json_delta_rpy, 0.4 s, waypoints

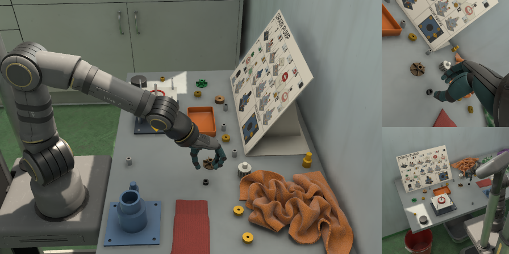R 464 -3 66, 0 -4 -100, 99 15 0, 31, tips 12 16 105, 18 60 105, 3 61 105. Base. Camera 410 -754 809, 1 77 -63, 100 -3 -1

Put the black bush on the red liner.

{"arm": {"position": {"x": -1.2, "y": -4.0, "z": -14.4}, "rotation": {"roll": 2.3, "pitch": 0.1, "yaw": 2.2}, "grip": 0.31, "thumb": {"thumb_x": 0.4, "thumb_y": 4.1, "thumb_z": 0.1}, "index": {"index_x": 0.0, "index_y": -2.3, "index_z": -0.5}, "middle": {"middle_x": 0.0, "middle_y": -2.0, "middle_z": -0.5}}}
